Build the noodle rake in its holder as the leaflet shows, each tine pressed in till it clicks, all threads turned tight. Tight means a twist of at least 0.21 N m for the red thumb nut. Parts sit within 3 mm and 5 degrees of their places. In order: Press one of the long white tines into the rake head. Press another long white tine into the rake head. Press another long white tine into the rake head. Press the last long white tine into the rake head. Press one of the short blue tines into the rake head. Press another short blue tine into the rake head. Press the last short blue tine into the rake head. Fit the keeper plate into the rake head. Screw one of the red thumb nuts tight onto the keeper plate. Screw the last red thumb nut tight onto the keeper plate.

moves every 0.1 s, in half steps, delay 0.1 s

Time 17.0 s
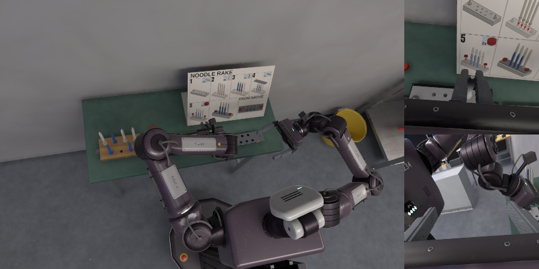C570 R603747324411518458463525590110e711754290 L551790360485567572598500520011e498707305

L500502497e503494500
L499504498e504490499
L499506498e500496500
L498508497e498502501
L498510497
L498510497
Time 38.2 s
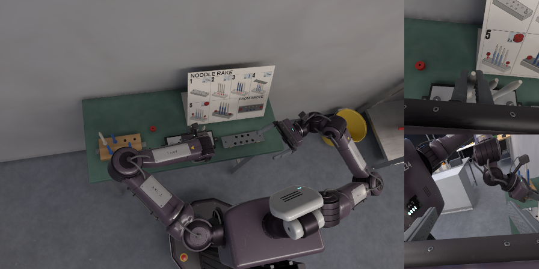C570 R603747324411518458463525590110e711754290 L536797357486567573598500520011e478719293

L500510497
L499508498
L499508498
L498510497
L500510497
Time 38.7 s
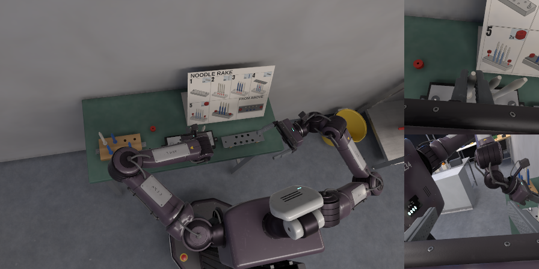C570 R603747323411518458463525590110e711754290 L536799357486567573598500520011e478721293

L500510497
L500514497
L499518498
L499524498497500500500
L499500498497500500500
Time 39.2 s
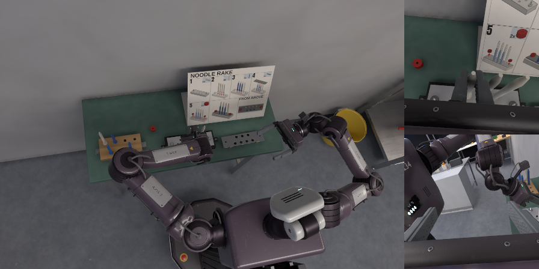C570 R603747323411518458463525590110e711754290 L536800357485566574598500520011e478721293

hold
hold
hold
hold
hold
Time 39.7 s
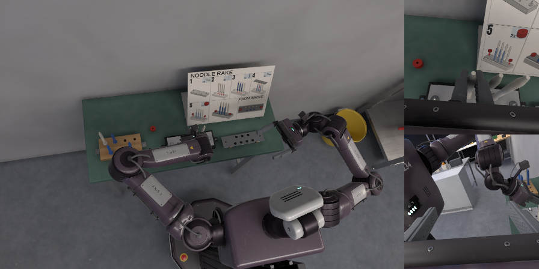C570 R603747324411518458463525590110e711755290 L536800357485567573598500520011e478721293

L499500498499500498510
hold
hold
hold
L501494492
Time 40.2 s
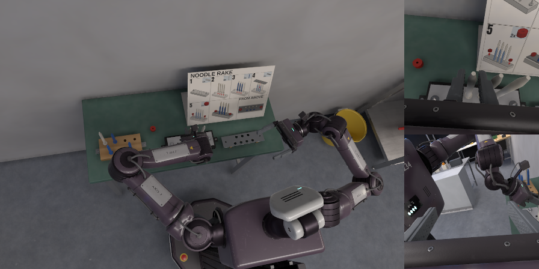C570 R603747324411518458463525590110e711754290 L536801357485567573598500520021e478721293

L504480478
L504468465500500500503
L497464458
L479468463500496500500e492472481
L448480476500494500500e464482447
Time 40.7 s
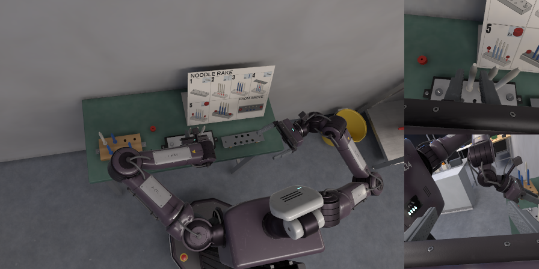C570 R603747324411518458463525590110e711754290 L536795351486567573598499520024e477719292

L419492486498494501500
L401498492500492500500
L394498492500492500500
L393498491501492502500
L395496491501492502500
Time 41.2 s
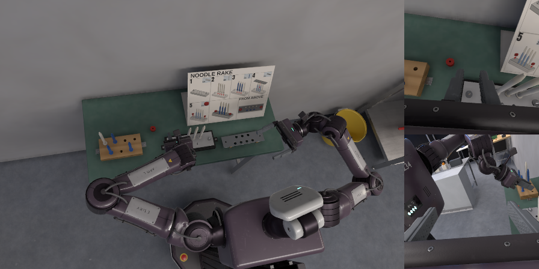C570 R603747324411518458463525590110e711754290 L514792347481567571596500527024e462722265

L395498491500492500500
L394498492500492500500
L394498492501492502500
L394498492501492502500
L394498489500492500500e514528444
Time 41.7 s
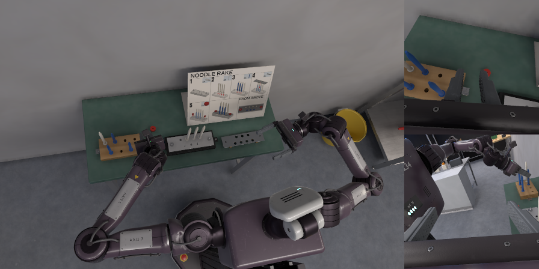C570 R603747323411518458463525590110e711754290 L481792345474567570594500535024e461735230

L396498488502490499500
L398498484503490500500
L401502478501492502500
L407504476500492500500
L421512485500494500500e505508489
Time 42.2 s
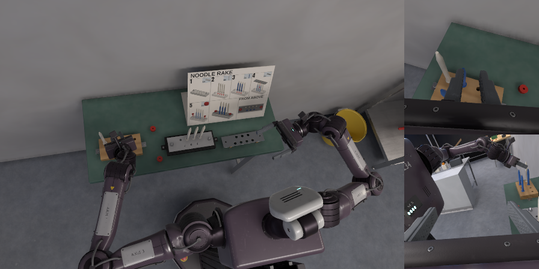C570 R603747323411518458463525590110e711754290 L452792341468566568591500542024e464740218

L443528509500496500500
L461534528
L478532531
L491522521
L499508508
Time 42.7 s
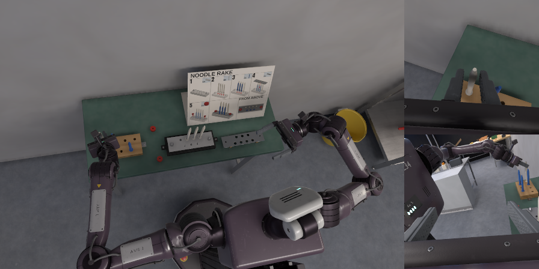C570 R603747324411518458463525590110e711754290 L440800345467567567589499545024e462738224

L502498499
hold
hold
hold
hold
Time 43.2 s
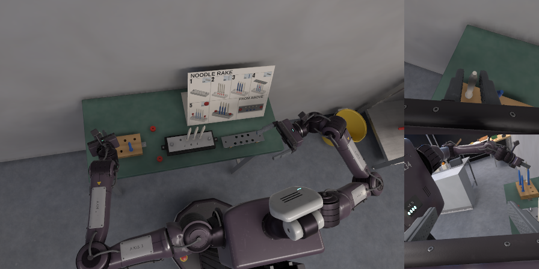C570 R603747323411518458463525590110e711754290 L439801346467567567589499545024e462737225

L504498499
hold
hold
hold
L502498499501500502476
hold
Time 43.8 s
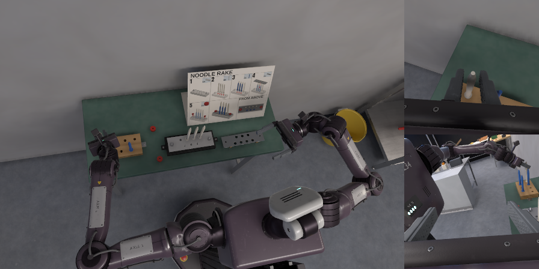C570 R603747323411518458463525590110e711754290 L440801347467566567589500545024e462737226

L500498497500500500500
hold
hold
hold
hold
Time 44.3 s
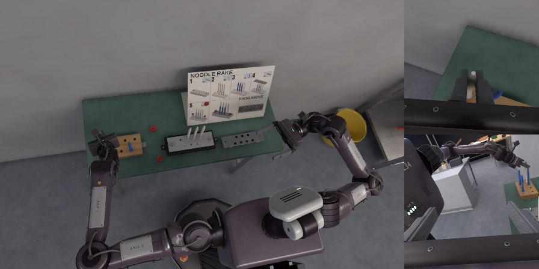C570 R603747323411518458463525590110e711754290 L440801347467566567589500545011e462737225

hold
L502490499
L502472499
L501454502
L495446513
L493454527500502500500
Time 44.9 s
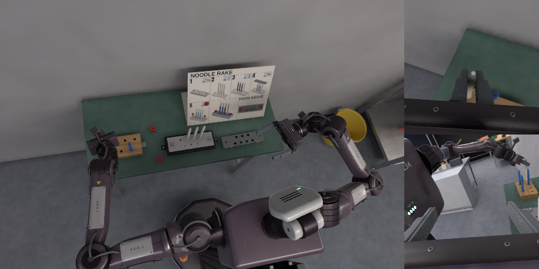C570 R603747323411518458463525590110e711754290 L439794347467566567589500545011e461737226

L494474543500504500500
L509490547500506500500
L546496536498508501500
L581496521500508500500
L601494507501508502500
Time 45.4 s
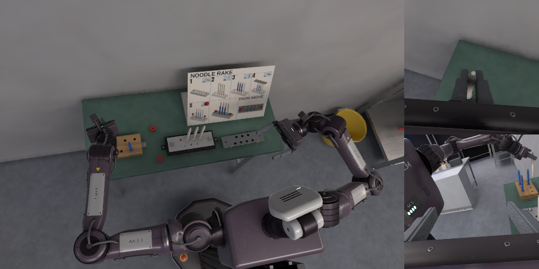C570 R602747324411518458463525590110e711754290 L442790358470567568591500541011e460733235

L608494499501508502500
L608496497500508500500
L610496495499508498500
L609496494499508498500
L609498494500508500500e499480547
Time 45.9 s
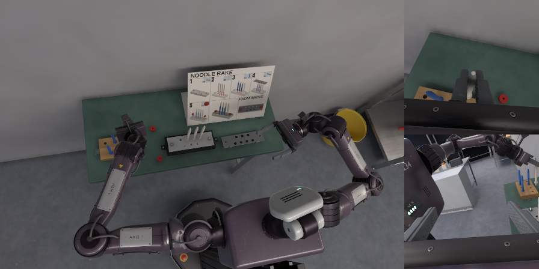C570 R603747323411518458463525590110e711754290 L474788358476567571594500533011e459730241

L607498492500508500500e500470559
L607494492500508500500
L607496492500508500500
L609498494500506500500
L609496494500506500500
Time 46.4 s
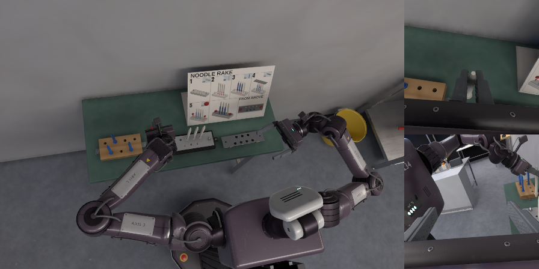C570 R603747323411518458463525590110e711754290 L504788356481566572597500526011e462722261

L603498493500508500500e541462606
L586504493500506500500e544466589
L564512494499504498500
L534524496
L510526497
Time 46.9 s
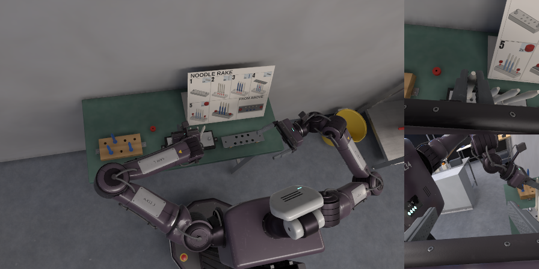C570 R603747324411518458463525590110e711754290 L526789355484567573598500521011e471716281

L500516497
L499504496
hold
hold
hold
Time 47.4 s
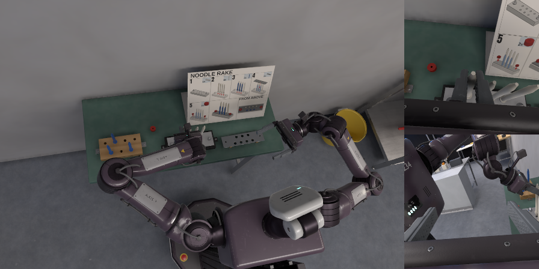C570 R603747323411518458463525590110e711754290 L528793355485567573598500521011e472717283

hold
L498498497
hold
hold
L499498498
L499500498
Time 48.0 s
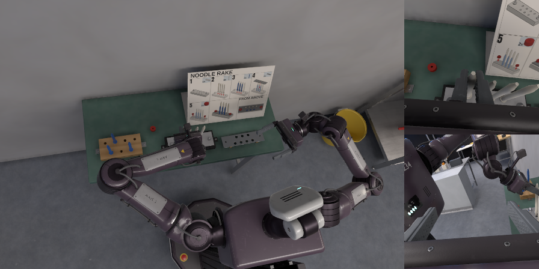C570 R603747323411518458463525590110e711754290 L528793355485567573598500521011e471717283

L500504497501500502500
L500508497
L500508497
L500508497
L500510497
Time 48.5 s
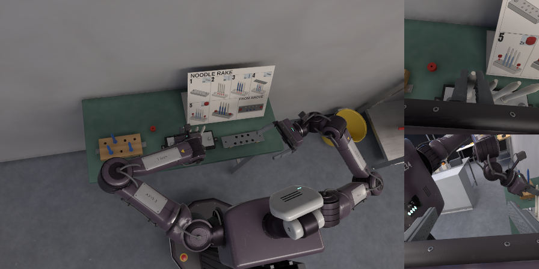C570 R603747324411518458463525590110e711754290 L528795355484566573598500521011e472718284

L499510498
L499510498
L499510498
L499510498
L500510497
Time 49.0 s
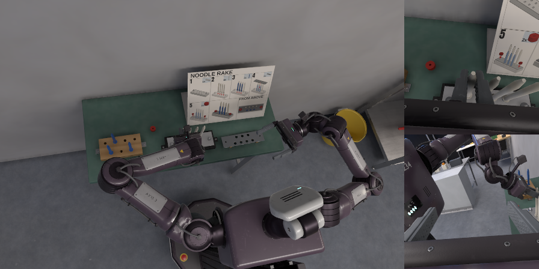C570 R603747324411518458463525590110e711754290 L528798355484566573598500521011e472720284

L499510496
L499510498
L499510498
L499516498
L499520498
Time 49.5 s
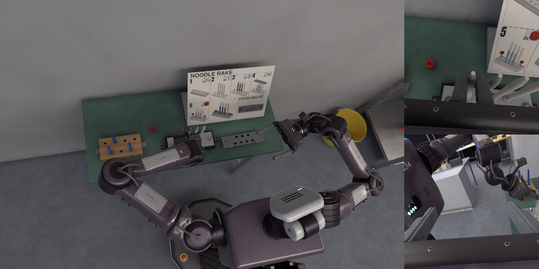C570 R603747323411518458463525590110e711754290 L528800355484566574598500521011e471721284

L498500501500500500500
L499500498497500500500
hold
hold
hold
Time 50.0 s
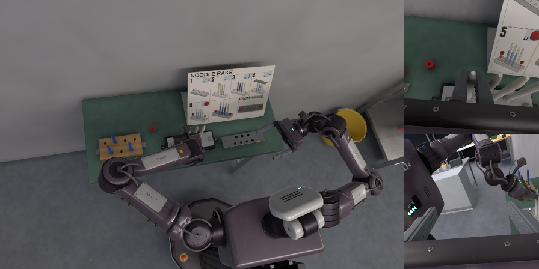C570 R603747324411518458463525590110e711755290 L528800355484566574598500521011e471721284

hold
L499500498499500498510
hold
hold
hold
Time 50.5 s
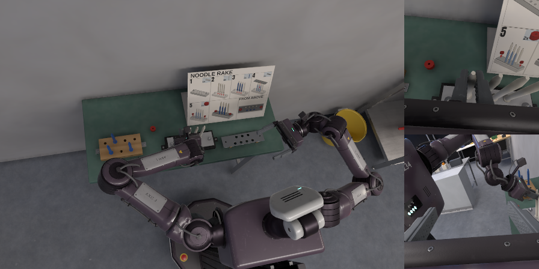C570 R603747323411518458463525590110e711754290 L528800355484566574598500521019e471721284

hold
L499498496
L501496494
L502488486
L504478475500500500503
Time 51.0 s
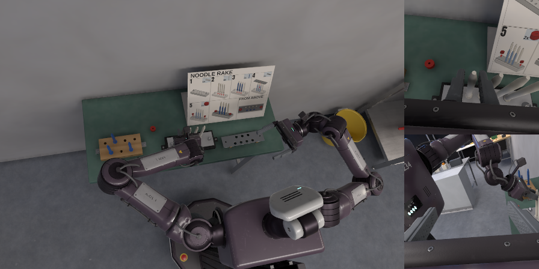C570 R603747324411518458463525590110e711754290 L528799354485566573598500521021e471721284

L502470464
L497466461
L477478467
L450498479498498501500
L425512487498496501500
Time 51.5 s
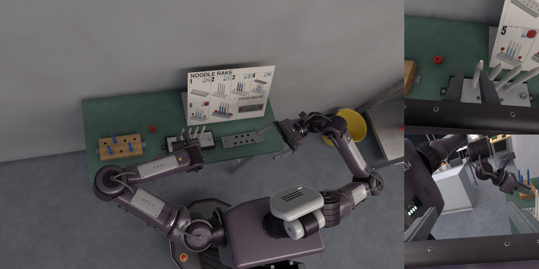C570 R603747324411518458463525590110e711754290 L525793346484566573598500521024e468719278

L409518489
L404520485502498499500
L403518481502496499500
L405518474500496500500
L409520469500496500500
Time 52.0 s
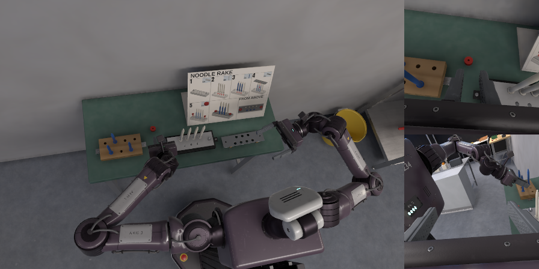C570 R603747323411518458463525590110e711754290 L497799342481567572597500525024e460734234

L413516461500496500500
L416512454498496501500
L427506463
L437502481500498500500
L453514506
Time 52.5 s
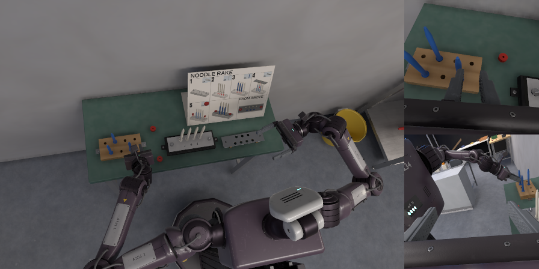C570 R603747323411518458463525590110e711754290 L477802333479567571596500528024e466738213

L469530529
L484532536
L491526529
L497514512
hold
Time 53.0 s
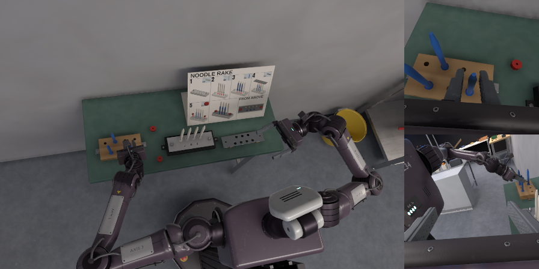C570 R603747324411518458463525590110e711755290 L470809340479568571596500528024e463736221

hold
L502498499
L501498502500500500476
hold
hold
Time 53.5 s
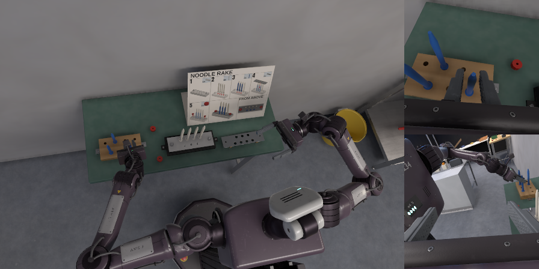C570 R603747324411518458463525590110e711754290 L470810341479568571596500528024e463736222

hold
hold
hold
L500498497
L500484497
L503464498
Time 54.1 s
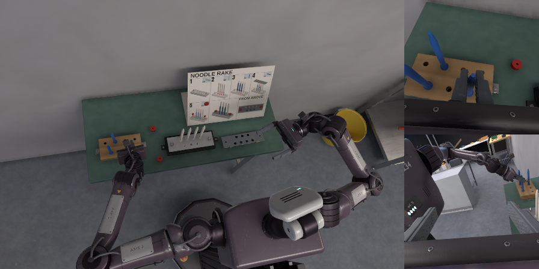C570 R603747323411518458463525590110e711754290 L470809340479568571596500528011e463736222

L512450496
L527446496
L552460497
L581482496500502500500
L596494498
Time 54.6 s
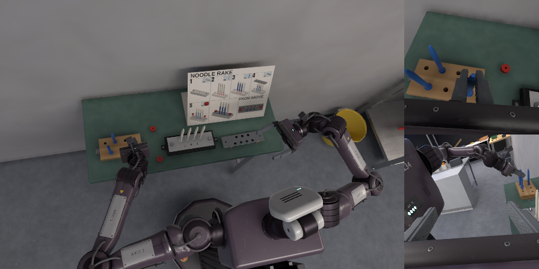C570 R603747323411518458463525590110e711754290 L478798340479567571596500528011e463736222

L603496500500504500500
L607496502
L606498503500504500500
L605498509e498466652
L604496514500502500500e521458684
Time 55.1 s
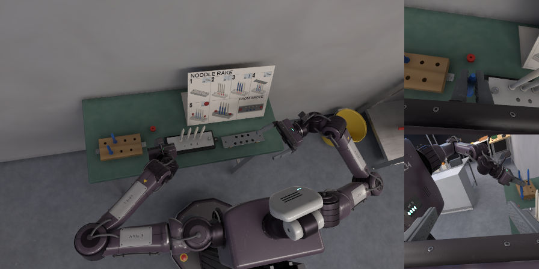C570 R603747323411518458463525590110e711754290 L504797340482567572597500525011e459732241

L600496520500502500500e548460692
L601498521500502500500
L601496524500502500500e600472667
L602496526500502500500e619454643
L589500525500502500500e617446606
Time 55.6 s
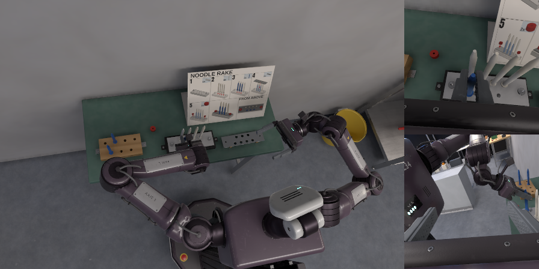C570 R603747324411518458463525590110e711754290 L532797346484567572598500522011e475723289

L572506522500502500500e600452568
L548518512e575468543
L520528503e545482522
L504522499e519492509
Le504498502
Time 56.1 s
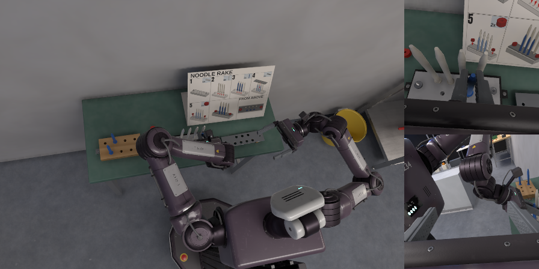C570 R603747324411518458463525590110e711754290 L549801352484567573598500521011e500712308

hold
hold
hold
L498502497
L497504495498500501500
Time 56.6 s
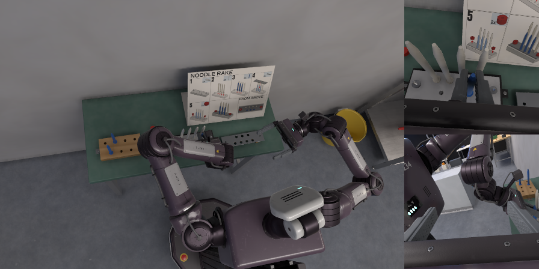C570 R603747324411518458463525590110e711754290 L549802352485567572598500521011e500711308

L497506495
L498508497
L499510498
L500510497
L499510496
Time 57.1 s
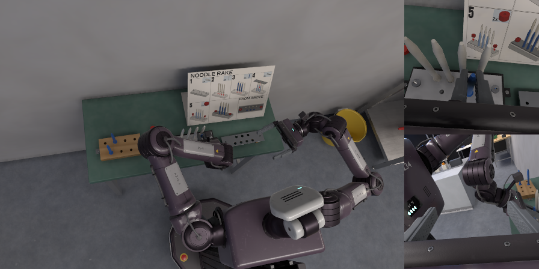C570 R603747324411518458463525590110e711754290 L549804352484568572598501521011e501713309

L498510497
L498510497
L498510497
L498508497
L499508498
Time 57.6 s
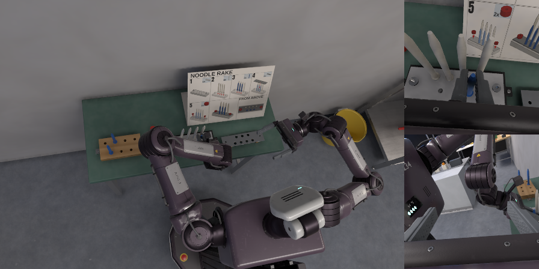C570 R603747324411518458463525590110e711754290 L549807352485568572598501521011e501715310

L500510497
L499510496
L499514496
L498520497
L498524497
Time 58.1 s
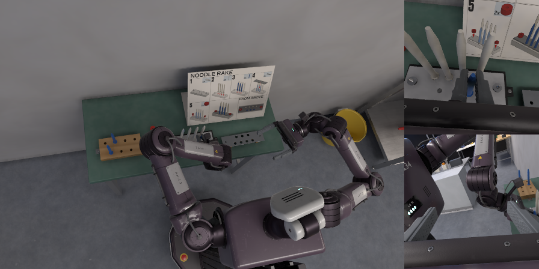C570 R603747323411518458463525590110e711754290 L549808352484567573598501521011e501716310

L499500498
hold
L499498498
hold
hold
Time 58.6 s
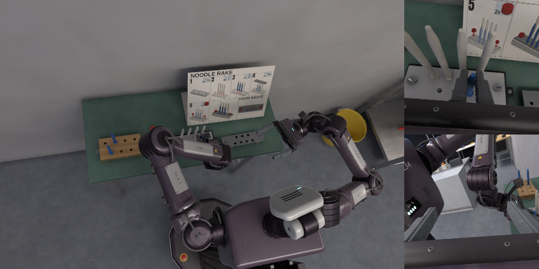C570 R603747324411518458463525590110e711754290 L549809352484567572598500521011e501716310

hold
L499498496500500500510
hold
hold
hold
L500492490
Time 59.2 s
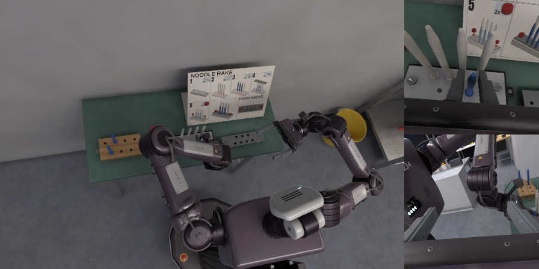C570 R603747324411518458463525590110e711754290 L549809352484567572598500521021e501716310

L503480476e504484499
L503470463499500498503e522460499
L498468452e539442499
L480480451500498500500e540440494
L451508456501496502500e506472491
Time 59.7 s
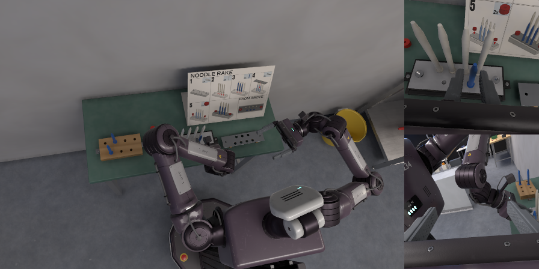C570 R603747324411518458463525590110e711754290 L549803343485568572598500521024e508704310

L425532467500494500500
L412548479500492500500e412534469
L416546489500492500500e398538453
L438532493e413524447
L459520495500498500500e435512450
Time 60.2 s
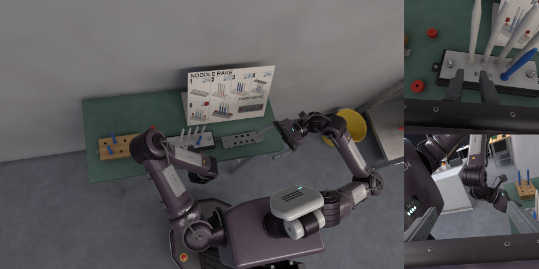C570 R603747324411518458463525590110e711754290 L531811338481568571597500526024e492710303

L467514494500498500500e440510447
L468516496500498500500e421532421
L465516496499498498500e404558389
L457508494500498500500e410568363
L454500494502498499500e434560363
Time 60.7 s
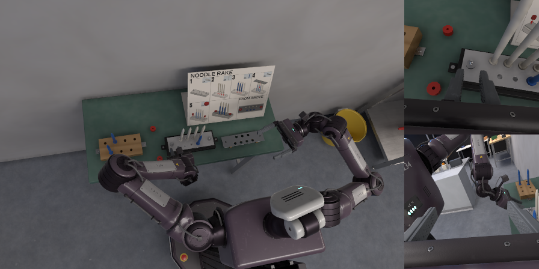C570 R603747324411518458463525590110e711754290 L519817337478568570596500529024e466722274

L454498494502498499500e460544386
L456496497501498502500e479532412
L443494496501496502500e487534399
L417488490502494499500e495536366
L400480483502494499500e508530359
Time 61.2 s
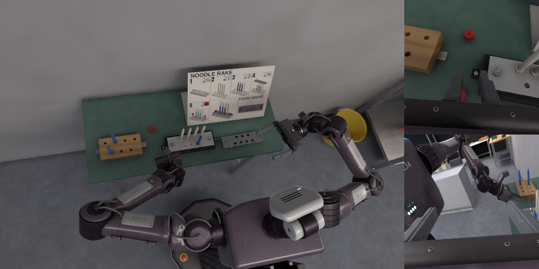C570 R603747324411518458463525590110e711754290 L506817336476568569595501533024e459731249

L397476480500494500500e517516382
L396474481501494502500e522498411
L397470483501492502500e522492428
L401466485500492500500e521496440
L401464482500492500500e522504445
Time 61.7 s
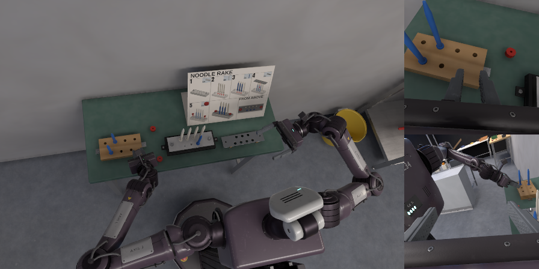C570 R603747323411518458463525590110e711754290 L474809331471567568592500539024e465735215

L407466483500494500500e518504460
L415470487500494500500e512504479
L432490502e498502501
L451516525501496502500e483500534
L468530535
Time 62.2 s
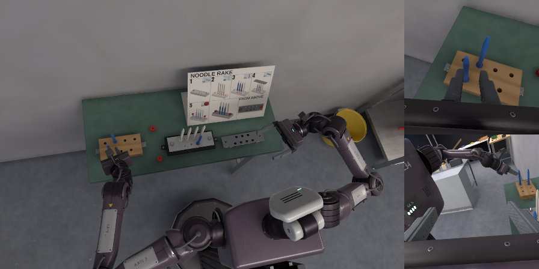C570 R603747323411518458463525590110e711754290 L452803329468567567590500544024e468735209

L482528530
L492518516500500500500
hold
L500498497
hold
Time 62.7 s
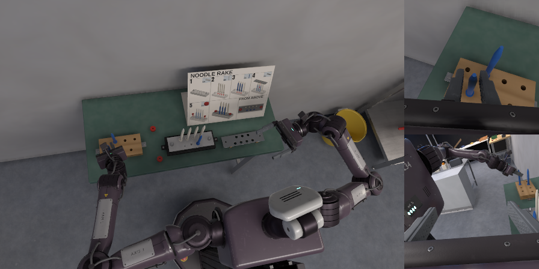C570 R603747324411518458463525590110e711754290 L447809336467567566590500544024e464735217

hold
hold
hold
L504498499
hold
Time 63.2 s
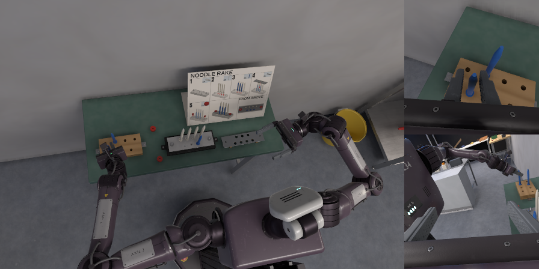C570 R603747324411518458463525590110e711754290 L447809336467567566590500545024e464735218

hold
L502498499500500500476
hold
hold
hold
hold
